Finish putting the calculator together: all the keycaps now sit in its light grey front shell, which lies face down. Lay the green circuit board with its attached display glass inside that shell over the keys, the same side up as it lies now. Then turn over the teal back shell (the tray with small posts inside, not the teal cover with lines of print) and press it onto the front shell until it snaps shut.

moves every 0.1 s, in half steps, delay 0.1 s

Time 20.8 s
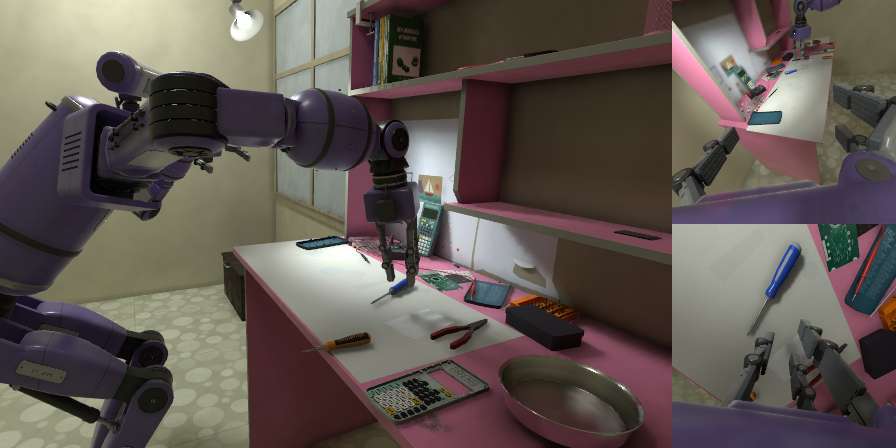C512 R531561439519598503594483471030e449493390 L417519570573536442437505423128e323564618

R513500592500466491500e533500533
R513500592500464491500
R514498593500464491500
R513502590499466493500
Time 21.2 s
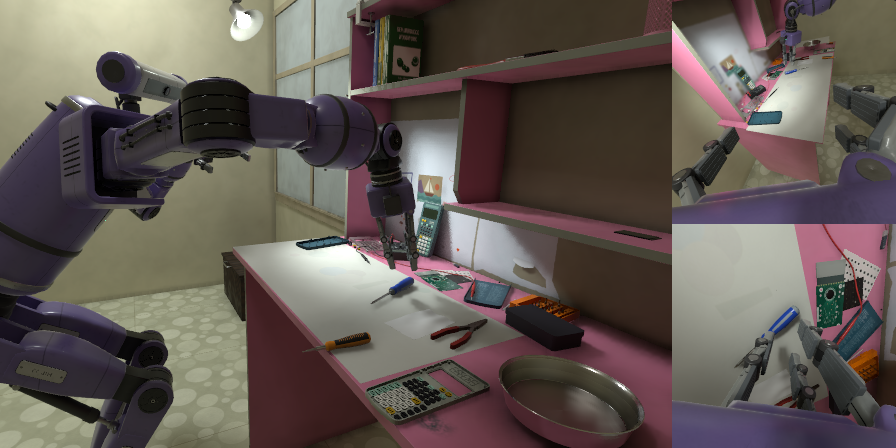C512 R534561460524597508597476498030e457494397 L417519570573536442437505423128e323564618

R519504588499466493500
R522508585499468493500
R528514581496472494500
R533518577494474495500
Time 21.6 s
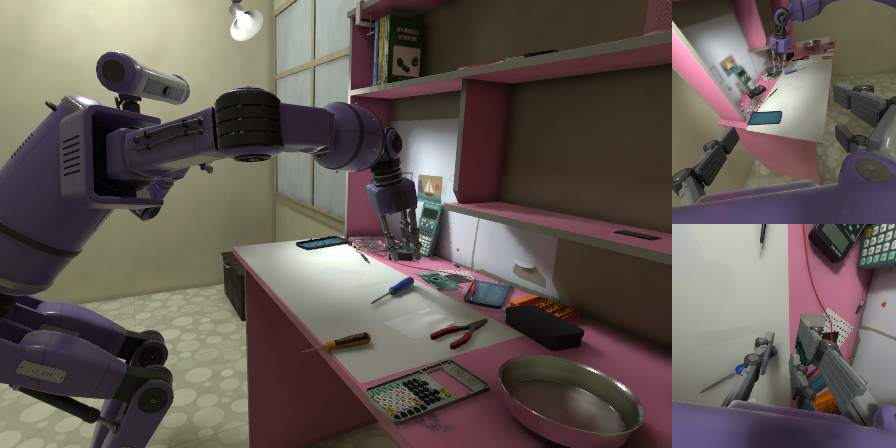C512 R539562479526596513593472523030e465496407 L417519570573536443437505423128e323564618

R535522571495476496500
R533524566495478496500e533510562
R527526550495484496500
R521528532497490497500
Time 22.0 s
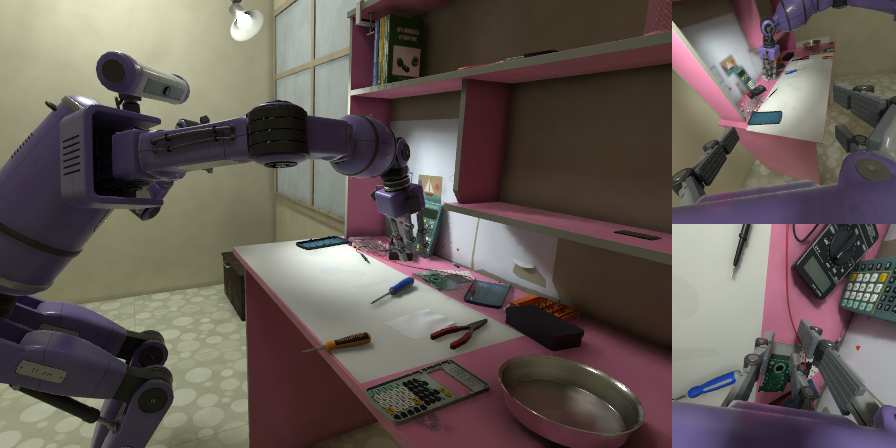C512 R546567495526596513587471540030e474499422 L417519570573536443437505423128e323564618

R514530513
R510526507
R511518505
R515512507
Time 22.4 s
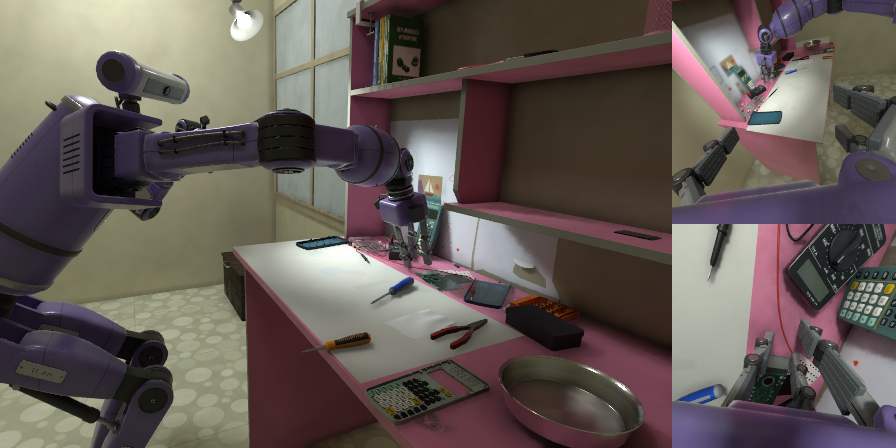C512 R549573498526596513585471543030e477502428 L417519570573536442437505423128e323564618

R520506509
R525504512
R528502515
R528504515
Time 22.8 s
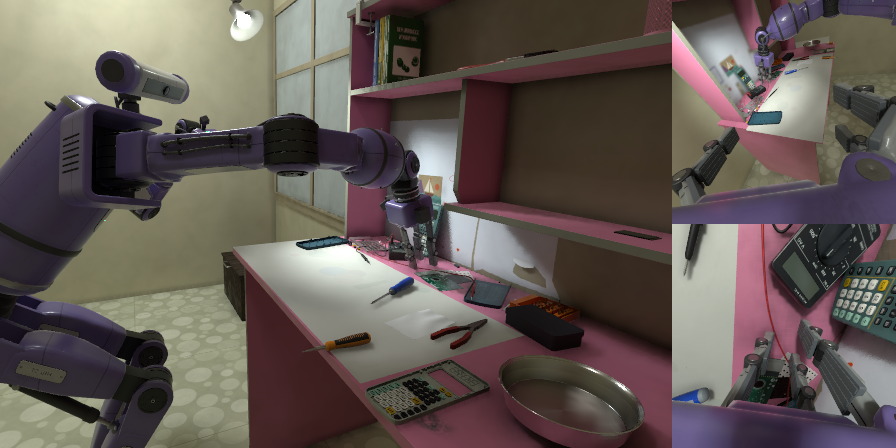C512 R554574500526596513586471543031e479503432 L417519570573536442437505423128e323564618

R528504515
R529504513
R529504513
R527504513
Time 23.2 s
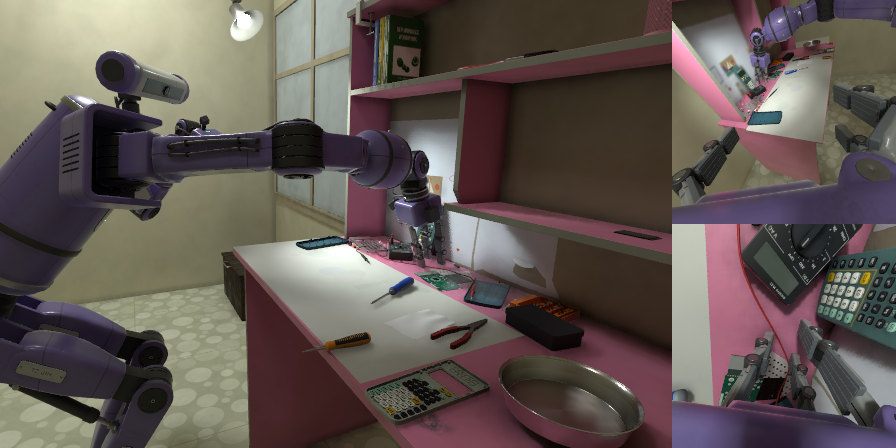C512 R560574503525596513586471543031e481505439 L417519570573536442437505423128e323564618

R522504510
R515504507
hold
hold
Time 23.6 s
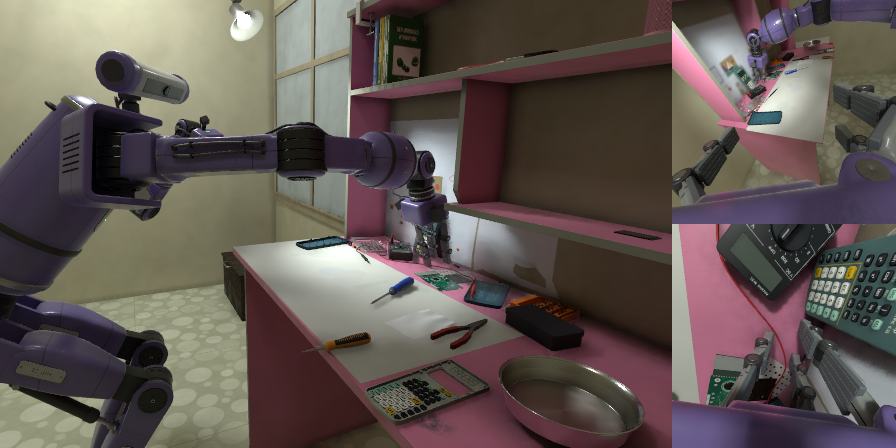C512 R563574505526596513586471543031e482507445 L417519570573536442437505423128e323564618

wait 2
R500502500
R498498499
R490492493
R482486487500500500520
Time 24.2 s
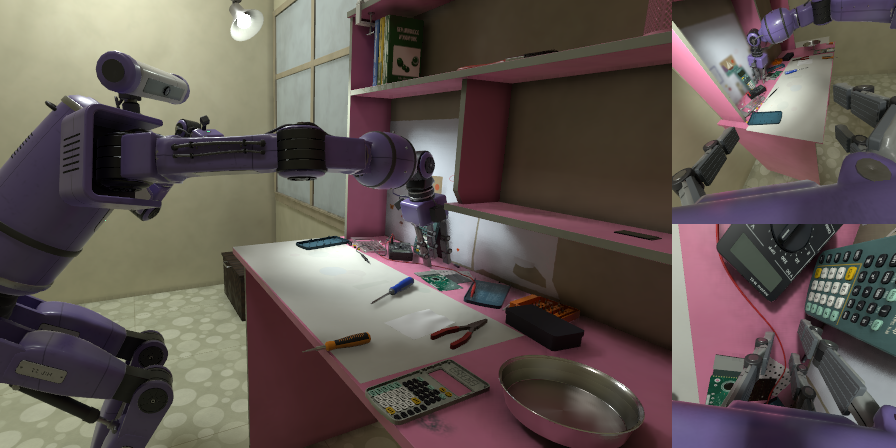C512 R563573505526596513586471543030e482507444 L417519570573536442437505423128e323564618

R474480479501500498500
R471478473503500495500
R473482463505504489500e476472427
R479486455508506482500e470474418
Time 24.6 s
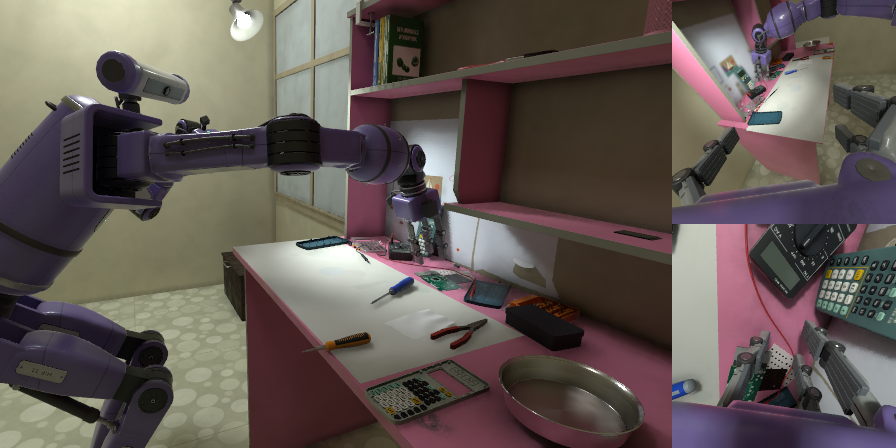C512 R557569500530594514584467542050e479503435 L417519570573536442437505423128e323564618

R482488448513508477500e462486407
R487492443514508474500
R496494441511508476500
R507496437508508484500
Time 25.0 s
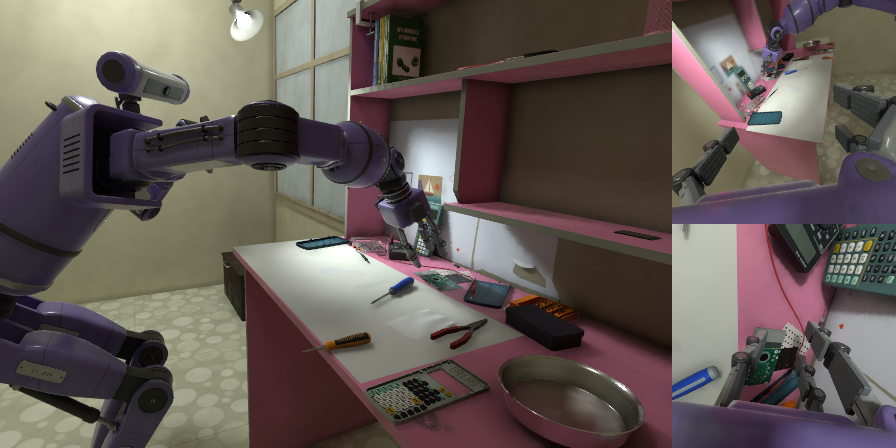C512 R554567488548585519579448533050e471499415 L417519570573536442437505423128e323564618

R522498433506506492500
R534500427502506496500
R541500426500506500500
R541502426500504500500
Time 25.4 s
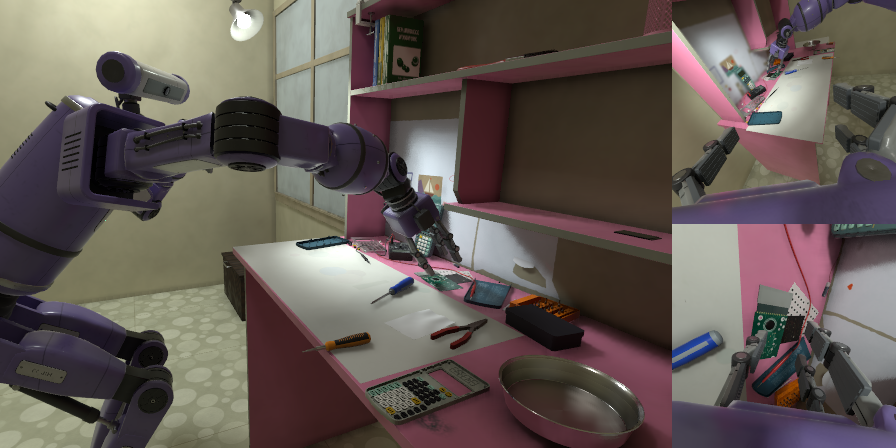C512 R559566473554582519577442528050e465499406 L417519570573536442437505423128e323564618

R537504435500504500500
R533506447500504500500
R527508471
R521514488498502499500e508500512
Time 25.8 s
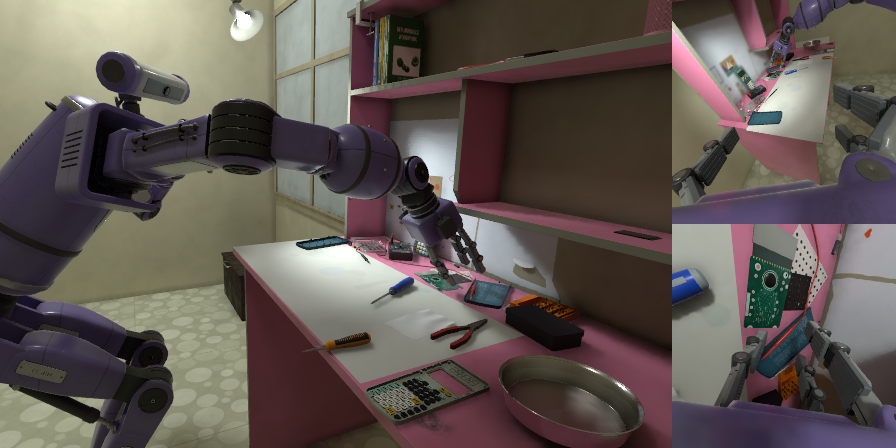C512 R567567460555582518578442525050e464500404 L417519570573536442437505423128e323564618

R514512498
R508506502
R502504501
hold
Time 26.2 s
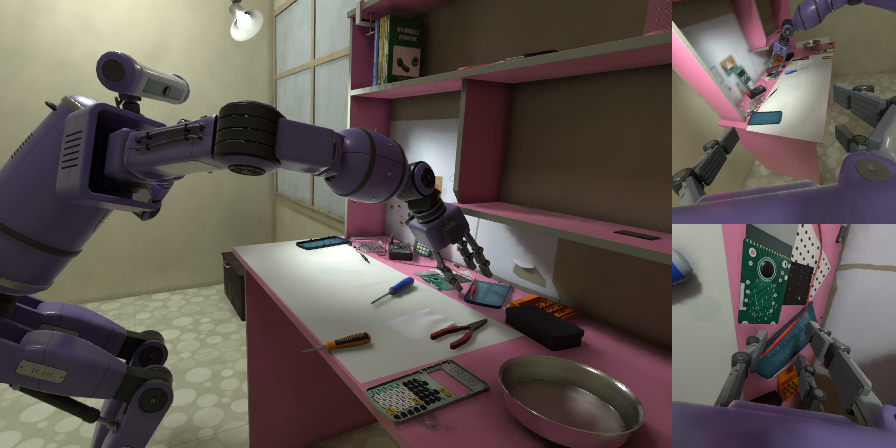C512 R570570459555582517578443525050e465500406 L417519570573536442437505423128e323564618

hold
R500502500
R500504500
R499508502
R498508504
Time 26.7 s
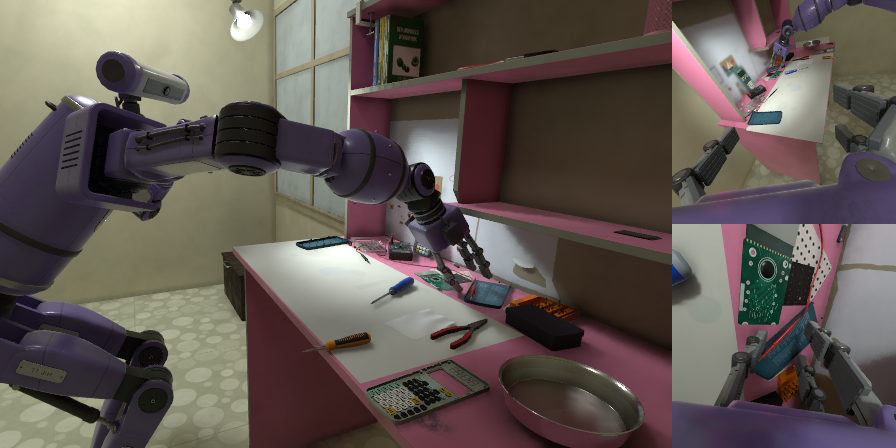C512 R570570459555582517578442525050e466501406 L417519570573536442437505423128e323564618

R498504508
R497502512
R496502518500498500500
R495502520500496500500
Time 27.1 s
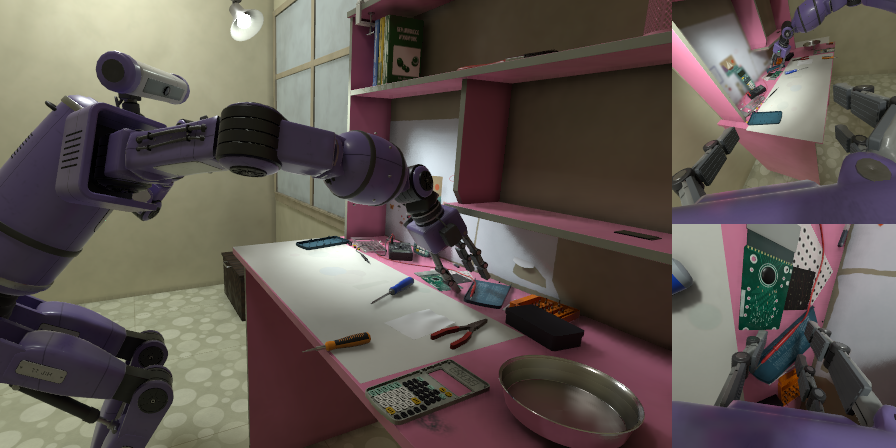C512 R569571461555582517578442525050e466501406 L417519570573536442437505423128e323564618

R495502520500496500500
R494500522500496500500
R495500520500496500500
R496502518500496500500
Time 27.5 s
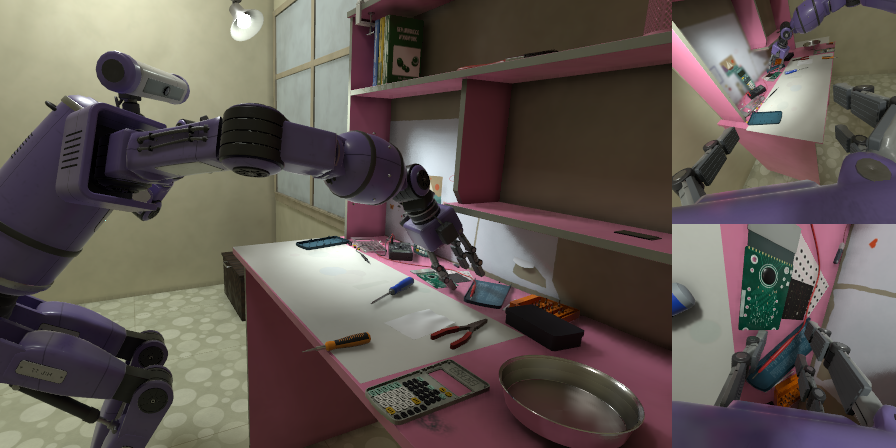C512 R568571466554582519577443528050e467501407 L417519570573536442437505423128e323564618

R498502514
R498502510
hold
hold
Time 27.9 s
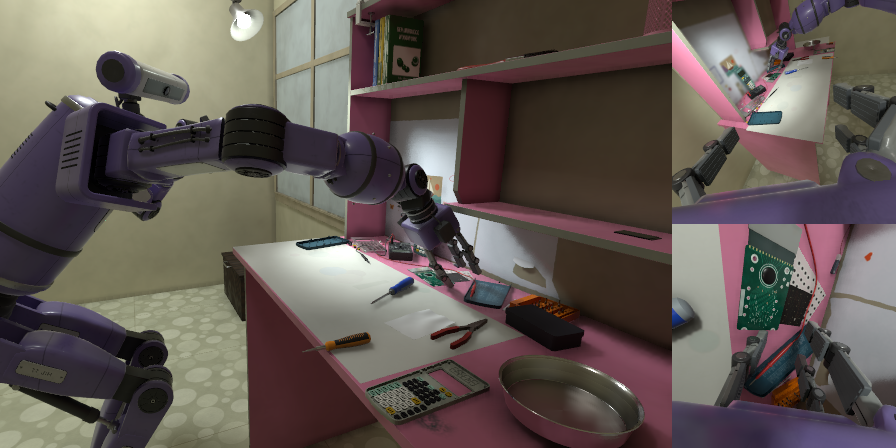C512 R567571469554582520577443529050e467501408 L417519570573536442437505423128e323564618

R500500500
hold
hold
R501500503500498500500
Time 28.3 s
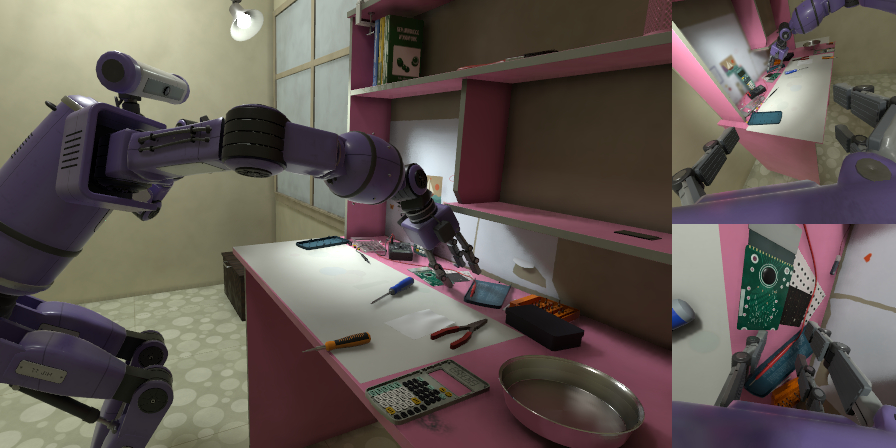C512 R567571469554582520577443529050e467501408 L417519570573536442437505423128e323564618

R499500506
R497502512500498500500
R495502515500496500500
R494502517500496500500
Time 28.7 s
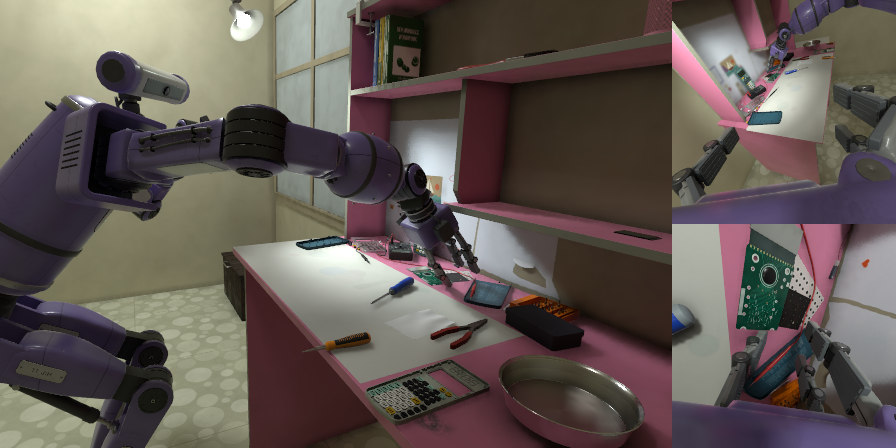C512 R567571470554582521576443530050e468501409 L417519570573536442437505423128e323564618

R496500518500496500500
R496500518500496500500
R497500516
R497502512502498501500
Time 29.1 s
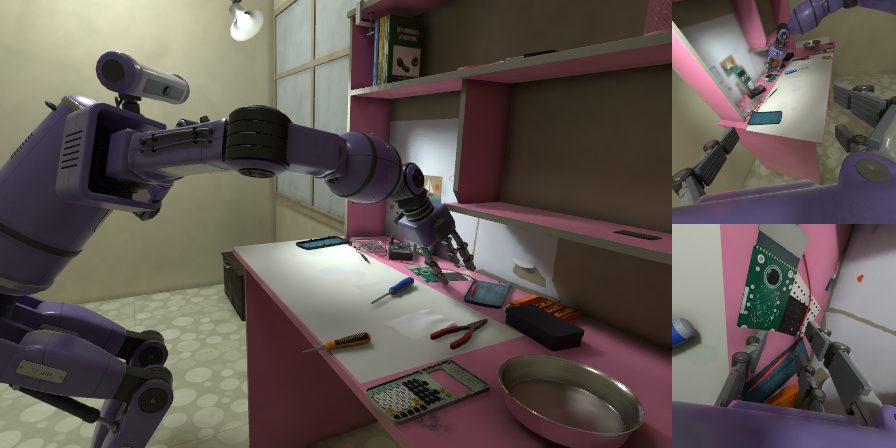C512 R566571474553582522575443532050e468502410 L417519570573536442437505423128e323564618

R498502508
R498500504
hold
hold
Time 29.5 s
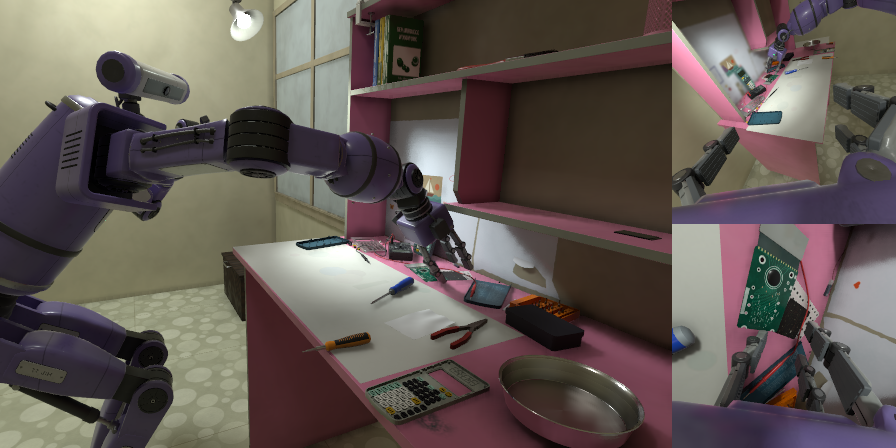C512 R565571476552582523575443533050e469502410 L417519570573536442437505423128e323564618

hold
hold
R501500498
R499496497
R494488495
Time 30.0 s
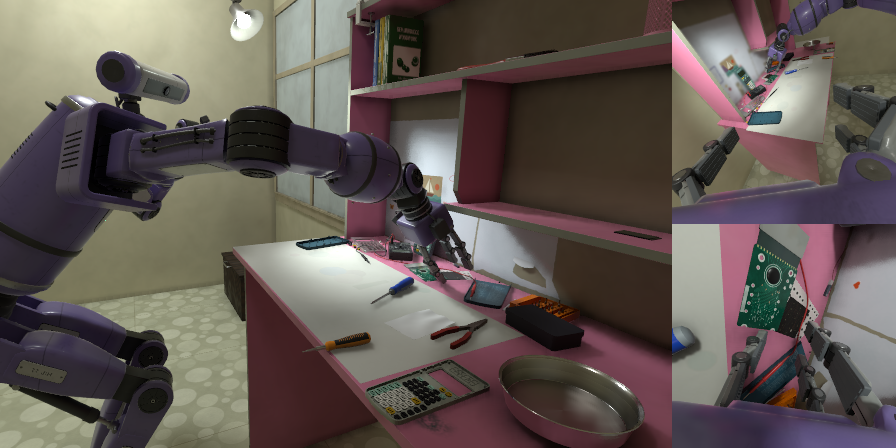C512 R565571476552582523575443533050e469502410 L417519570573536442437505423128e323564618

R486482496
R479478503
R471480515498500504500
R463486536496502509500
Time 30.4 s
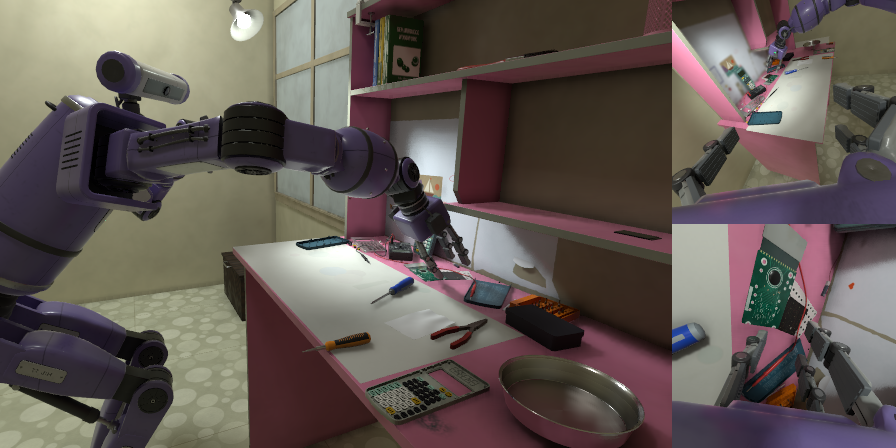C512 R562568475553582523575443532050e467500408 L417519570573536442437505423128e323564618

R461494555494504513500e517492530
R467500562492504516500e525494545
R474504556493506521522e531498556
R486508544490506526500
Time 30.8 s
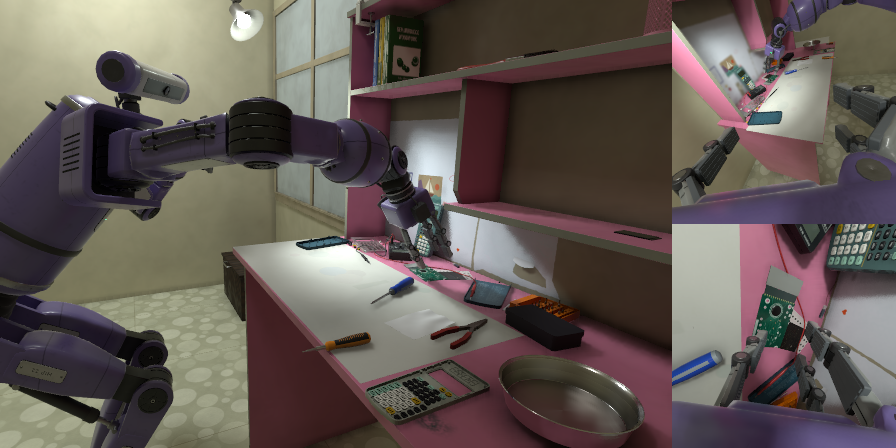C512 R555566485546587518581451533050e470499413 L417519570573536442437505423128e323564618

R495508535488506532500
R496508531488506534500
R497508530489504533500
R501508527488504532500
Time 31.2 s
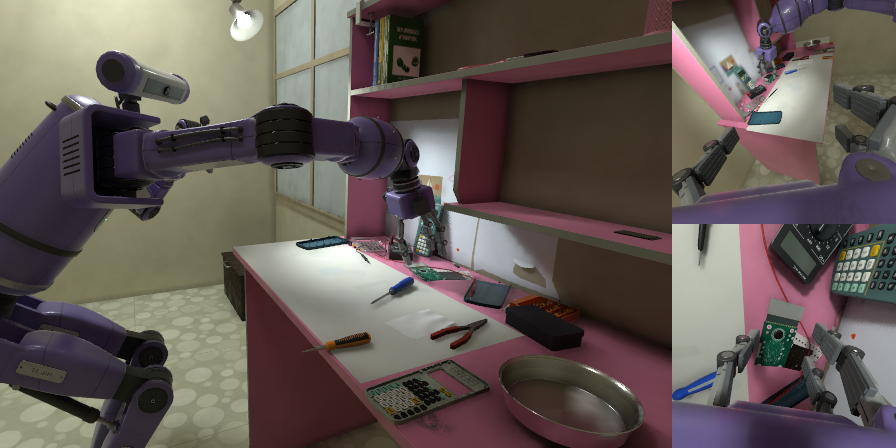C512 R552567494525596509591474532072e477500429 L417519570573536443437505423128e323564618

R501506527488506530500
R499506522492504523500
R499504513494502513500
R500502504496502505500
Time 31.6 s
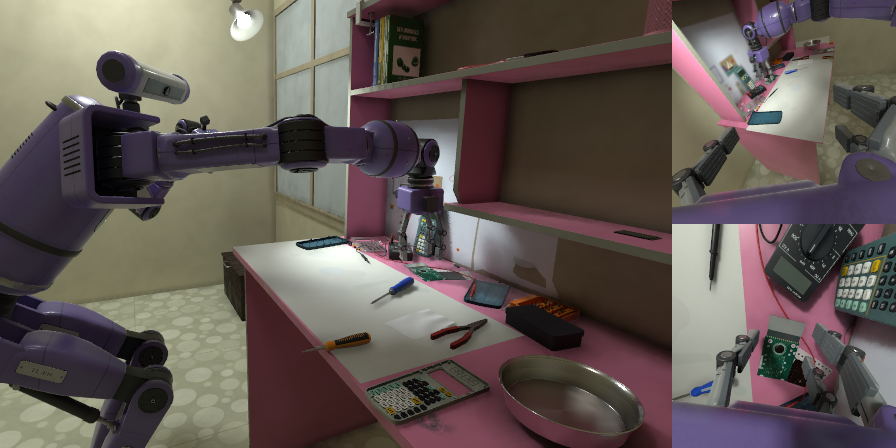C512 R552569499504600502595495530072e482503449 L417519570573536443437505423128e323564618

hold
R501500498500500500500
hold
R500500500
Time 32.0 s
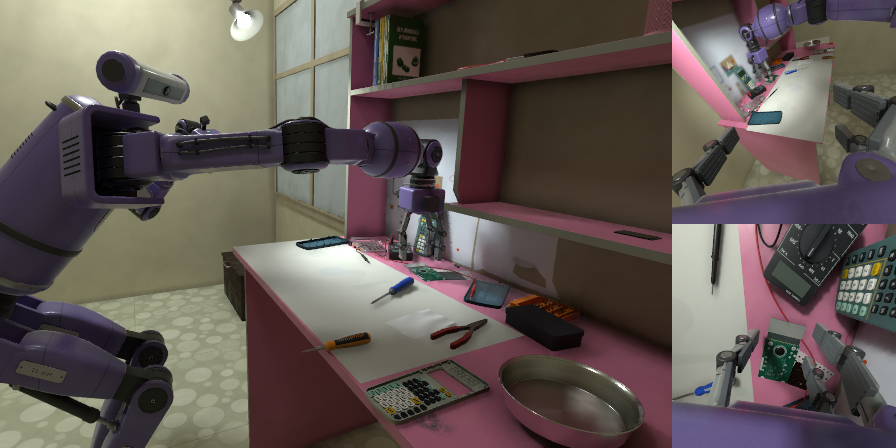C512 R552569500500600500596500529072e482504453 L417519570573536442437505423128e323564618

R499502502500500500494
R500504500
R501508498501500498500
R503514499502500496500
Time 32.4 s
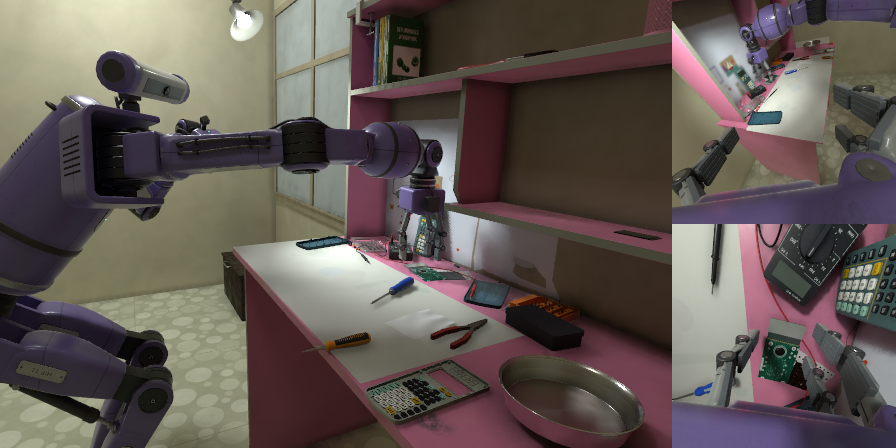C512 R552569500500600500596500529072e482504453 L417519570573536442437505423128e323564618

R502516501
R502516501499500497500
R501514498499500497500
R501512498
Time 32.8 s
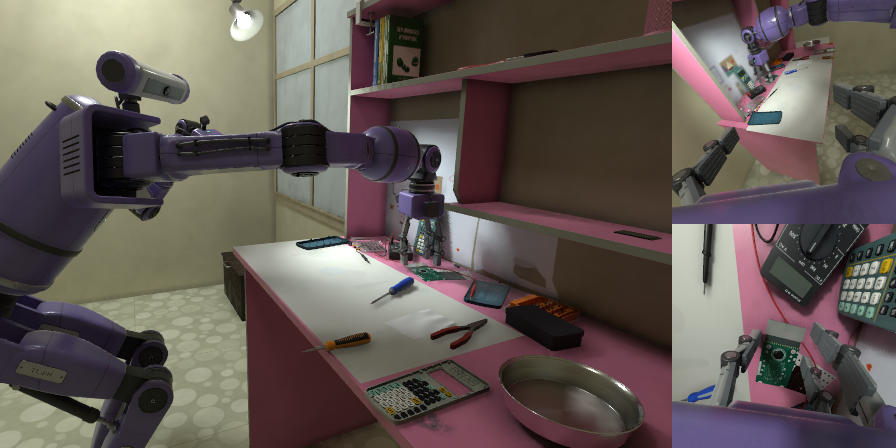C512 R553573500502600500596498529066e482505452 L417519570573536442437505423128e323564618

R500510500
R499508502
R500504500
hold
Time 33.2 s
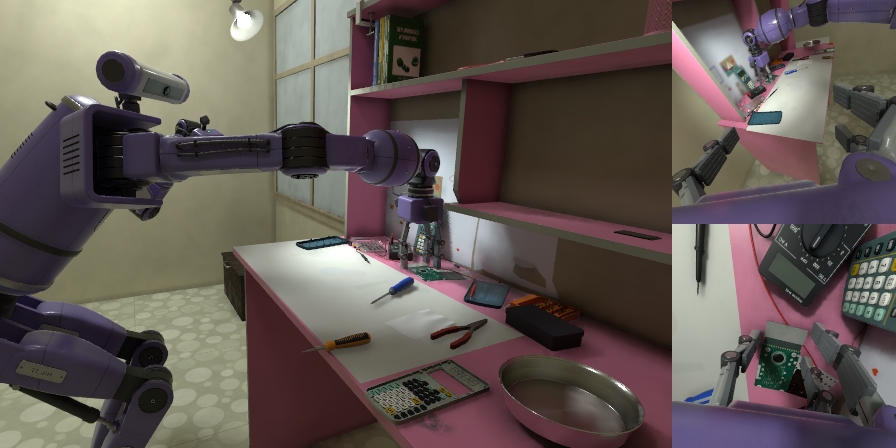C512 R553575500503600500596497529066e482506451 L417519570573536442437505423128e323564618

hold
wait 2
R499500502499500502496
hold
hold
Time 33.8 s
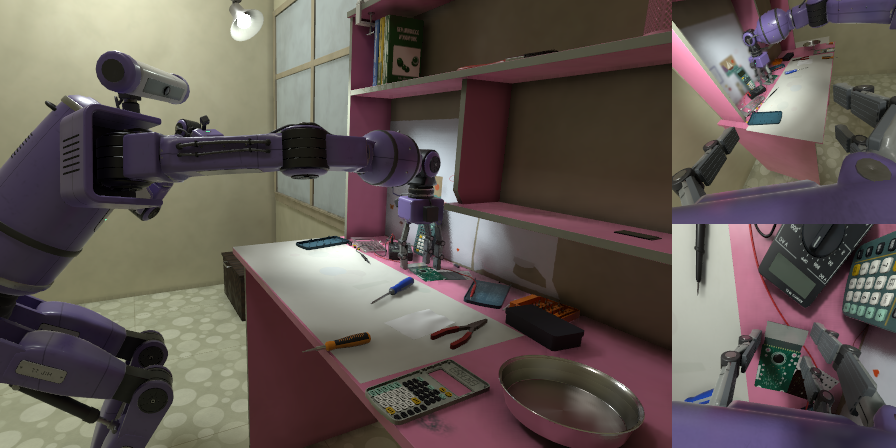C512 R552575500502600500596498529066e482507452 L417519570573536442437505423128e323564618

R502500501
hold
hold
R500500500500500500496
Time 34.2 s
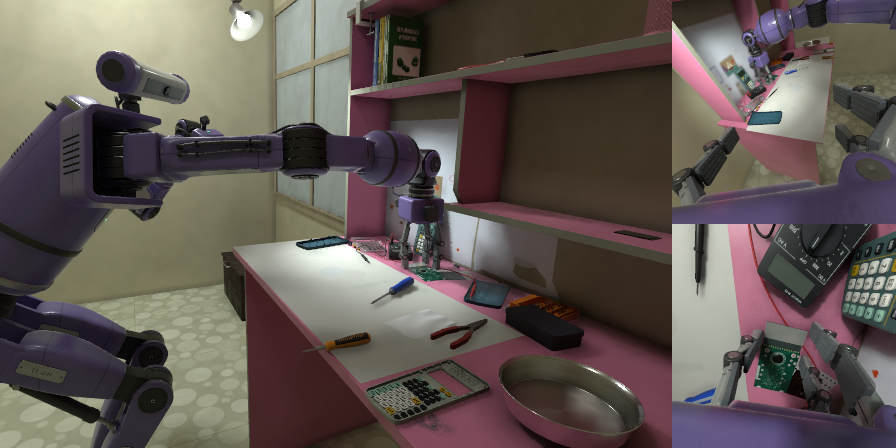C512 R553575500502600500596498529062e482507452 L417519570573536442437505423128e323564618

hold
hold
hold
R500500500500500500495
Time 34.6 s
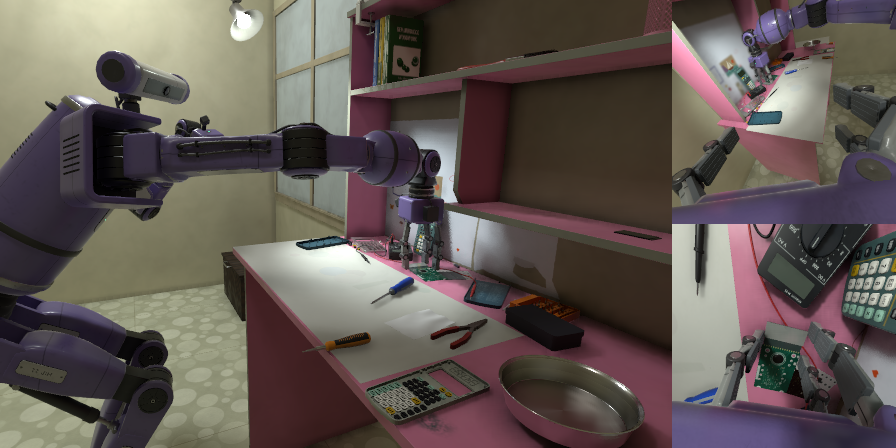C512 R553575500502600500596498529059e482507452 L417519570573536442437505423128e323564618

hold
hold
R498506499
hold
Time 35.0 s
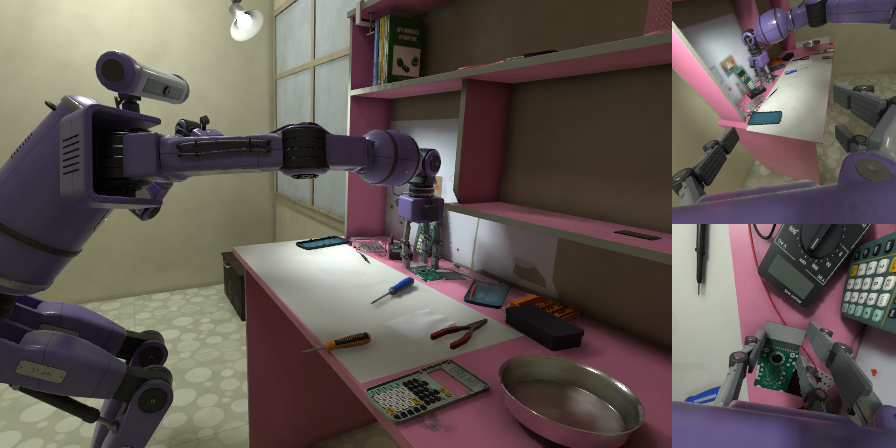C512 R553575500502600500596498529054e482507452 L417519570573536442437505423128e323564618

hold
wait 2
R500500500
hold
hold
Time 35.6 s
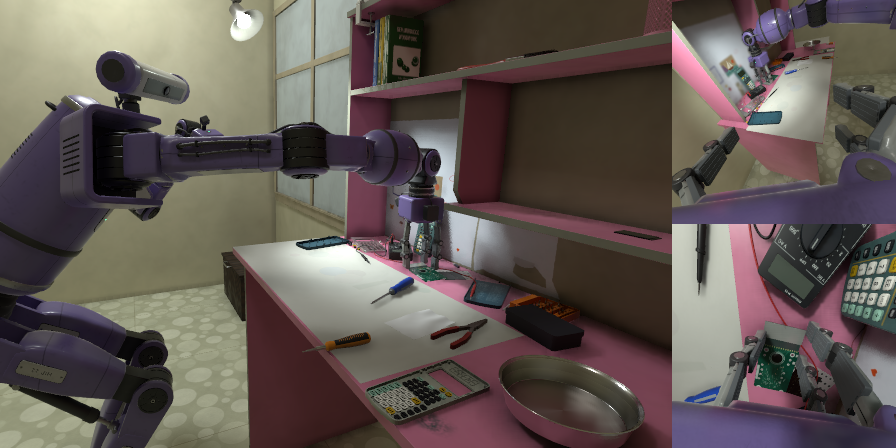C512 R553575500502600500596498529054e482506452 L417519570573536442437505423128e323564618

hold
hold
R500500500
R500498500500500500512
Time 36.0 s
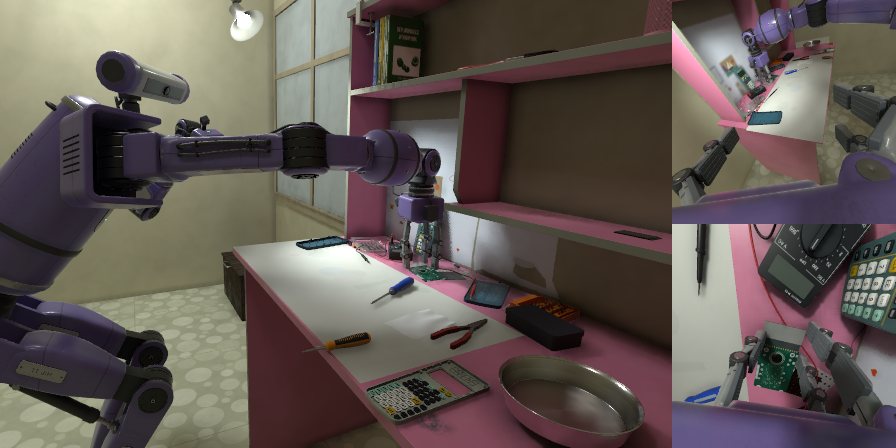C512 R553575500502600500596498529054e482506452 L417519570573536442437505423128e323564618

hold
hold
hold
hold
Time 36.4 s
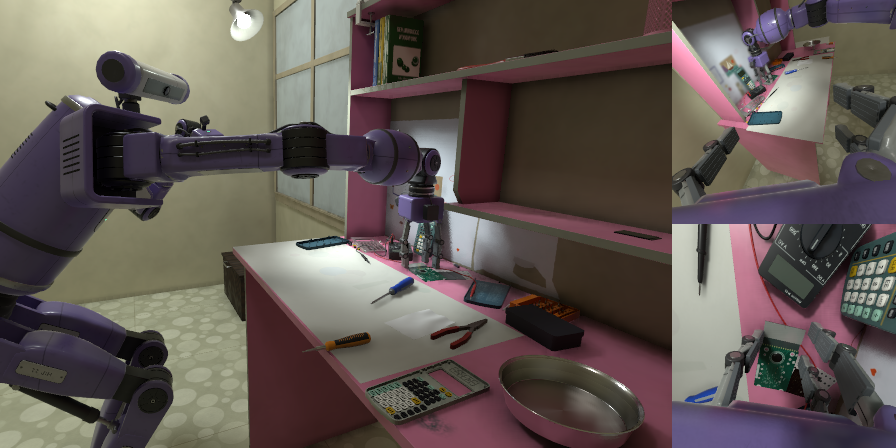C512 R553574500502600500596498529066e482506452 L417519570573536442437505423128e323564618

hold
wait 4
R498500499501500498500
R496502498
R497504497501498498500
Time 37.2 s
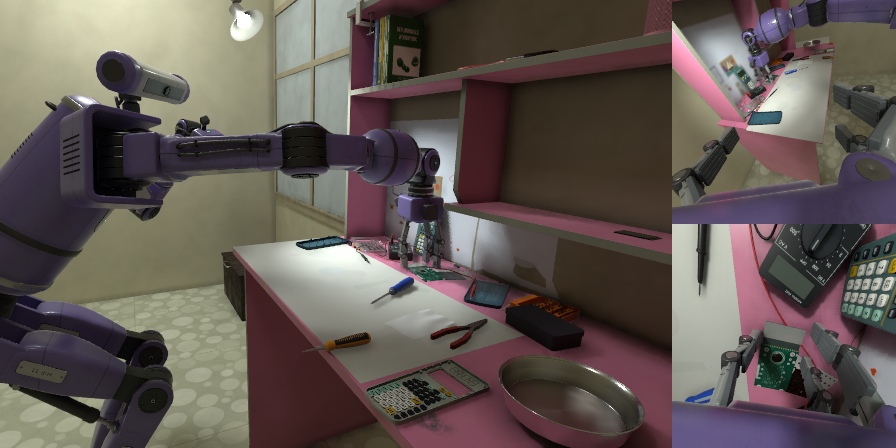C512 R552574500503600500596497529066e482506451 L417519570573536442437505423128e323564618

R500506500
R500504500
R499504502
R500504500502500501497
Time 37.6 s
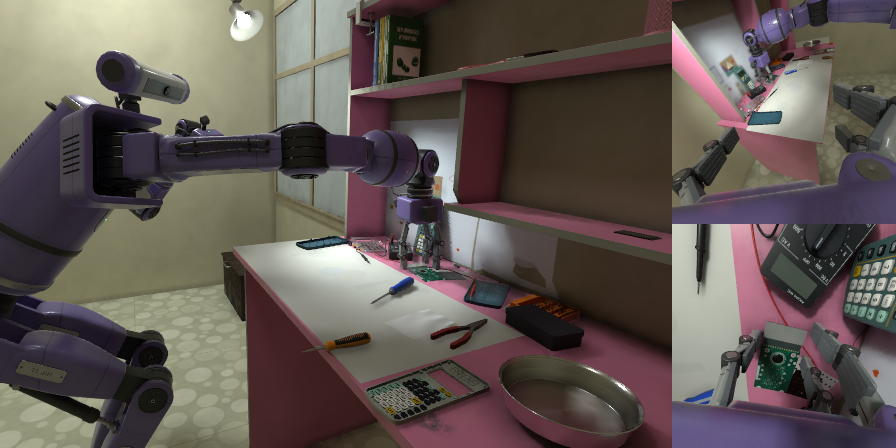C512 R552575500503600501595497530066e482506450 L417519570573536442437505423128e323564618

hold
hold
hold
hold
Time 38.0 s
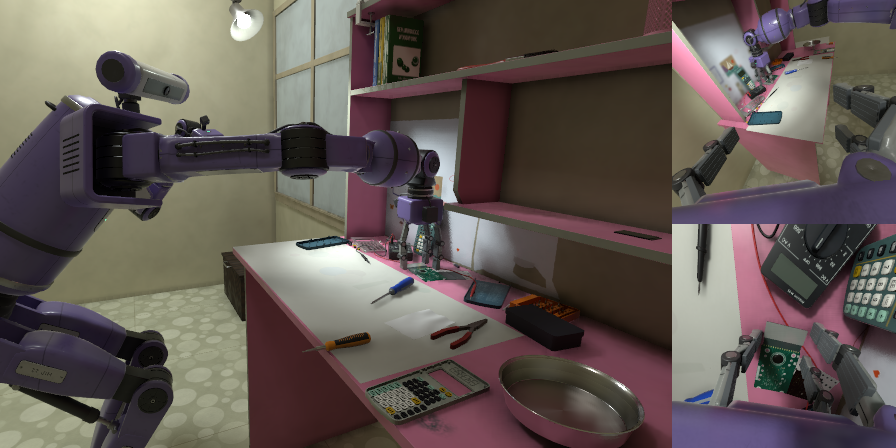C512 R552575500502600501595497530065e482507450 L417519570573536442437505423128e323564618

R502504501501502498496
hold
hold
R502504501
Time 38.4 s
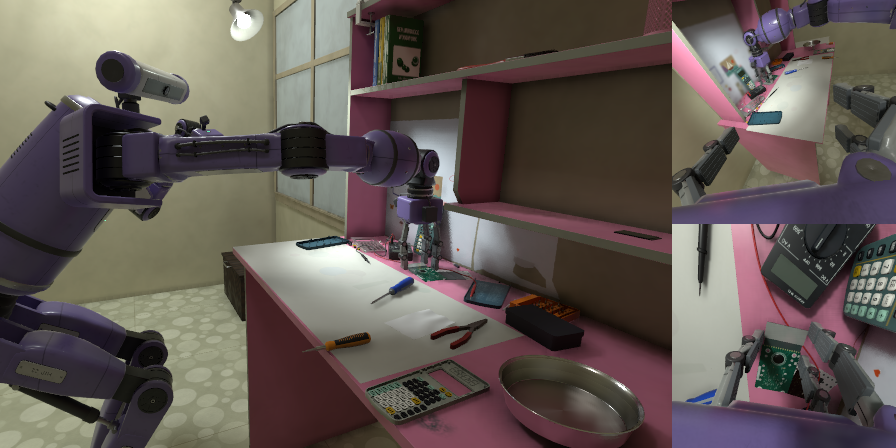C512 R552575500502600501596497529060e482506450 L417519570573536442437505423128e323564618

hold
hold
R502504501500500500503
hold
hold
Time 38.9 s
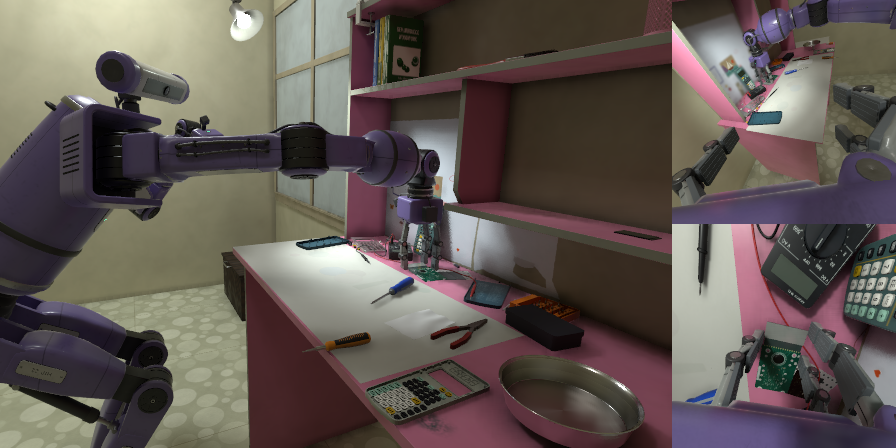C512 R552575500502600501596498529060e482507450 L417519570573536442437505423128e323564618

R502504501501500498495
hold
hold
hold
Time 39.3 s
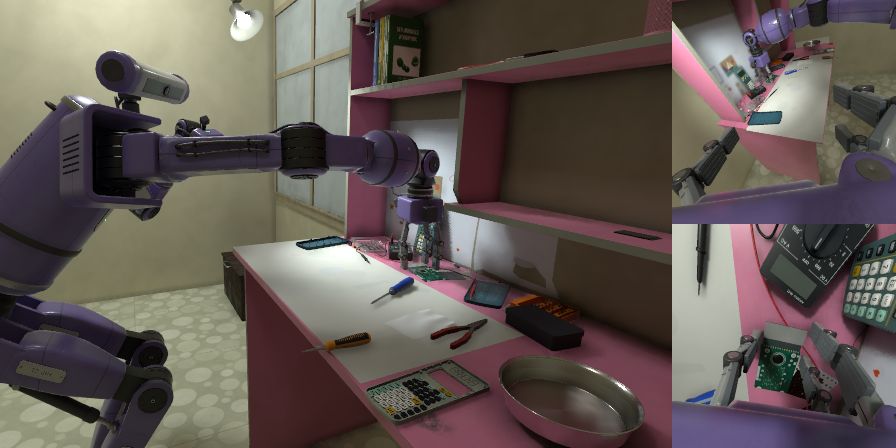C512 R552575500502600501595497530062e482507450 L417519570573536442437505423128e323564618

hold
hold
hold
hold
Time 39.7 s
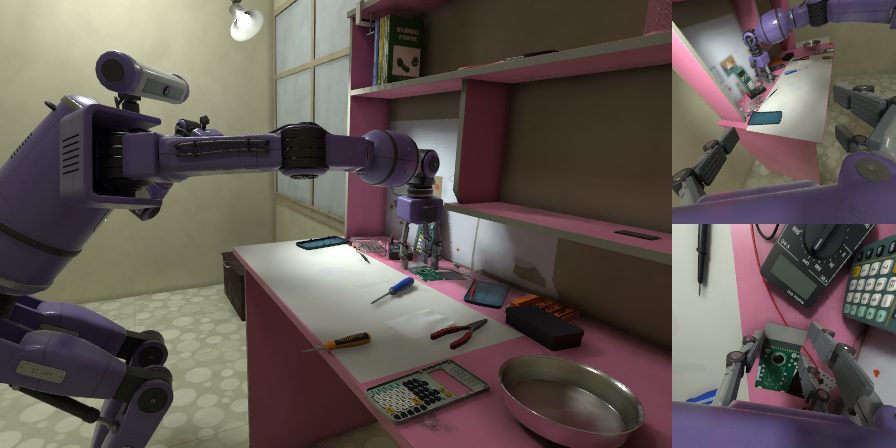C512 R552575500502600501596497529058e482506451 L417519570573536442437505423128e323564618

R503502499
hold
R502500501
R500498500
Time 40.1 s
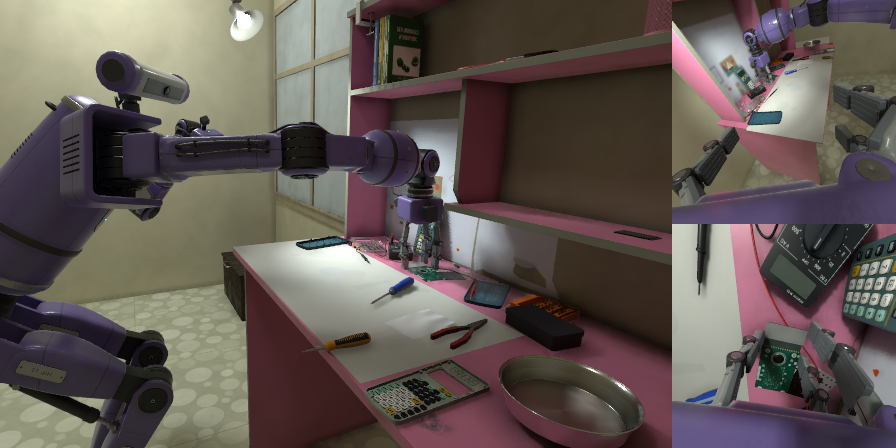C512 R552575500503600501596497529058e482506450 L417519570573536442437505423128e323564618

R500496500
R500494500500500500497
R500494500500500500490
R500494500
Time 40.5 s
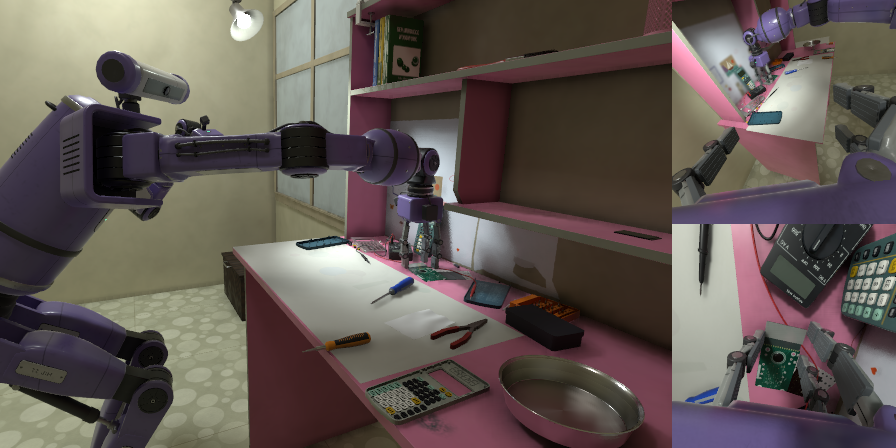C512 R552574500503600501596497529057e482506450 L417519570573536442437505423128e323564618

hold
R500496500
R500498500500500500510
hold
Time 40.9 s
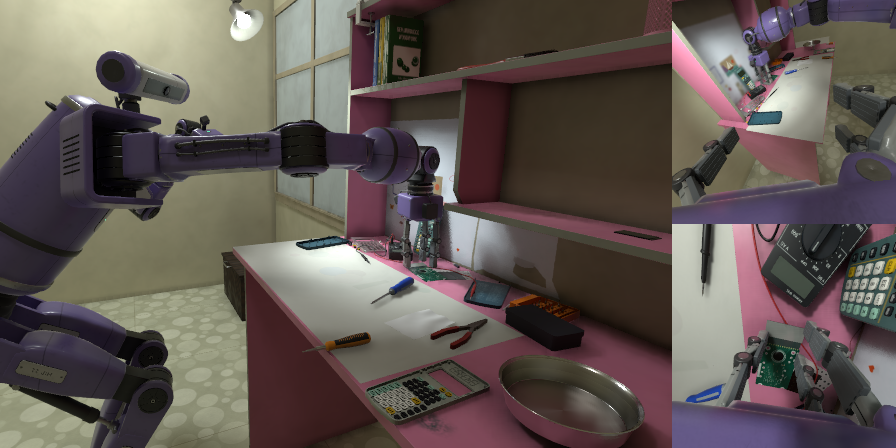C512 R552573500503600501596497529047e482506450 L417519570573536442437505423128e323564618

hold
R500500500
hold
R500500500500500500510
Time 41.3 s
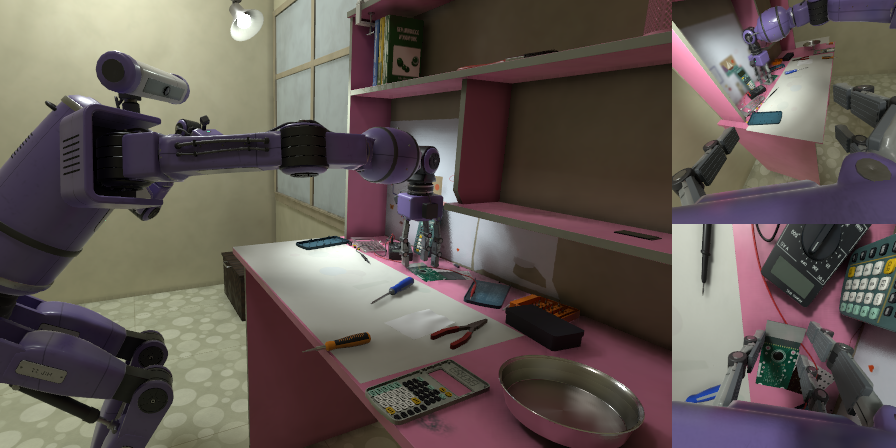C512 R552573500503600501596497529056e482505450 L417519570573536442437505423128e323564618

hold
hold
R500504500
R500508500500498500500
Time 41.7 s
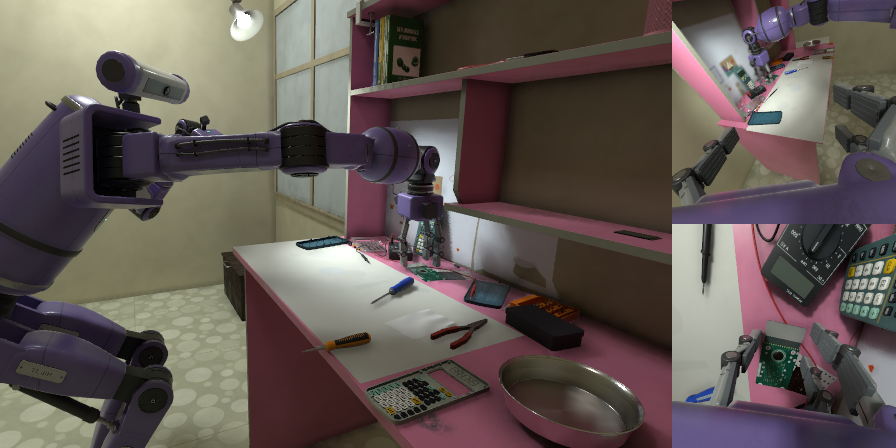C512 R552573500503600501596497529066e482505450 L417519570573536442437505423128e323564618

R500510500
R500508500500498500496
R500506500
R500504500
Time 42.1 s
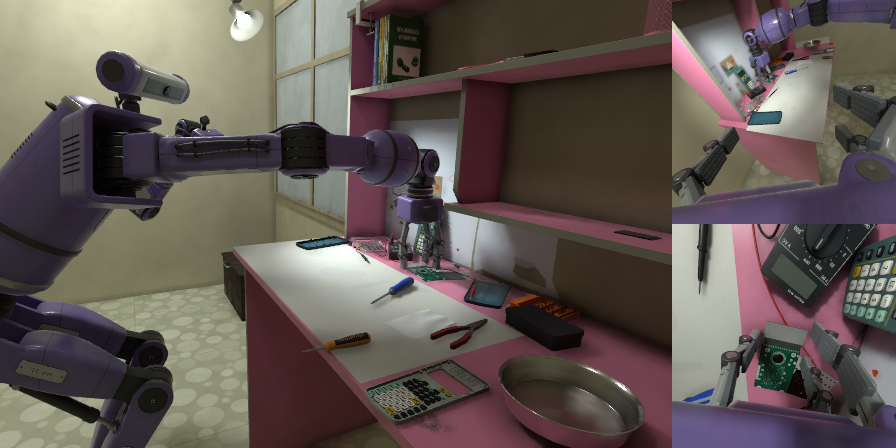C512 R552575500503600501595497531066e482506450 L417519570573536442437505423128e323564618

hold
R500502500
R502504501501500498496
hold
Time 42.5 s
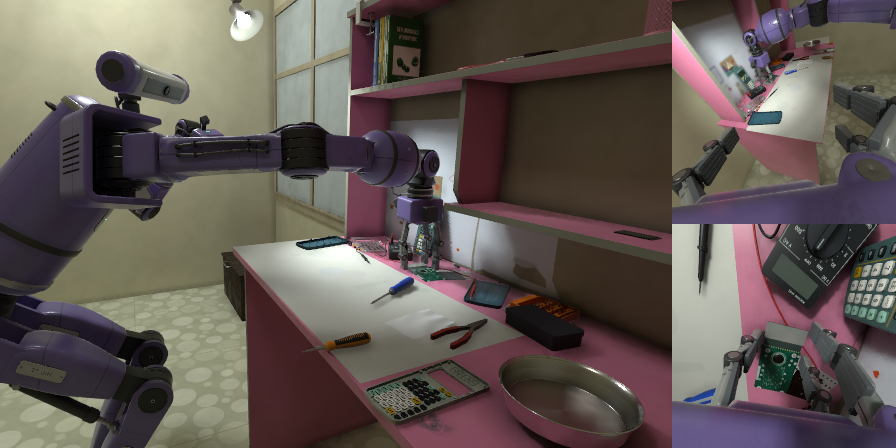C512 R552575500502600501595497531061e482507450 L417519570573536442437505423128e323564618

hold
hold
R503498499504500500500
R503490499510500502500
